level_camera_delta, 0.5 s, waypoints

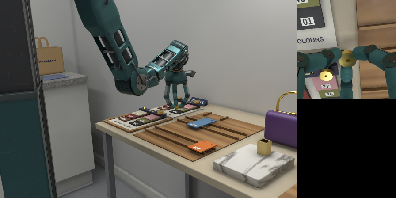R 105 327 1191, 0 100 -1, 4 -1 -100, 20, tips 0 -17 151, 16 9 152, -17 10 152. Base. Camera 1193, -1 24 97, 100 4 0

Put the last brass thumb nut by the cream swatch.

R396505570500491501486t500507497i490493495m510493495 B500500500
